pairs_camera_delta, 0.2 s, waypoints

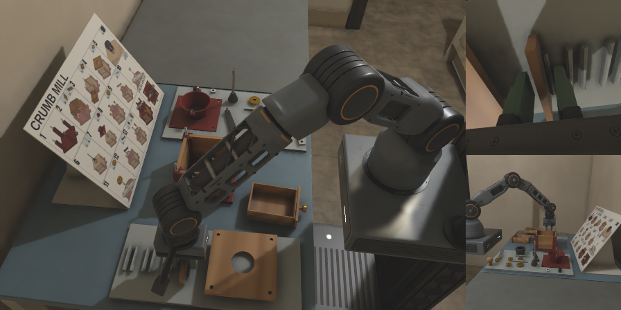R -100 215 788, -2 64 77, -100 -8 4, 26. Base. Camera 782, 2 -64 -77

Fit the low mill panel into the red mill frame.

position x=+0 y=+0 z=+1 rotation rx=-0.2 ry=+0.0 rz=+0.2 grip=-26 | base forward=+0 left=+0 turn_left=+0.1
